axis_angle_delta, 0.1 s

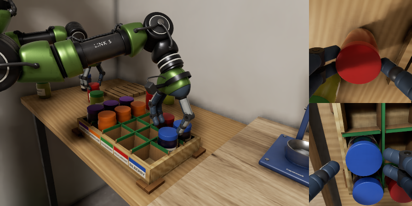R 364 -385 122, 0 1 -100, -1 100 1, 55, tips 0 -36 145, 12 36 146, -12 36 147. L 444 137 85, 0 0 -100, 98 18 0, 47, tips 0 31 144, 12 -33 146, -12 -33 146. Base. Camera -22 -689 380, 68 63 -38, 70 -71 5

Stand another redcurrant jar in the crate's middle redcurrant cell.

right position: -3.3 -3.0 1.7; rotation: -0.96 -0.29 -0.03 0.2; gripper: 5.6; thumb: 0.0 0.0 0.0; index: 0.0 0.1 0.0; middle: 0.0 0.0 0.0
left position: -0.1 -0.4 2.3; rotation: -0.41 -0.18 -0.90 0.6; gripper: 3.2; thumb: 0.0 -2.7 -1.0; index: 0.0 2.4 -0.6; middle: 0.0 2.5 -0.7
base: 0.0 0.0 0.0
